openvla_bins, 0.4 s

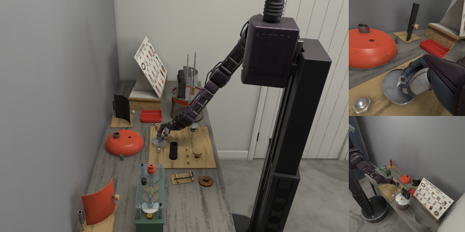R -72 120 1608, -41 88 26, -52 -46 72, 12, tips 13 25 104, 21 51 105, 5 48 105, -9 36 47, -18 35 43. Base. Camera 983, 3 -85 -52

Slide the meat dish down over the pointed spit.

129 119 123 128 128 128 0 128 128 128 128 128 128 128 128 128 128 128 128 128 128 128 128 128 128
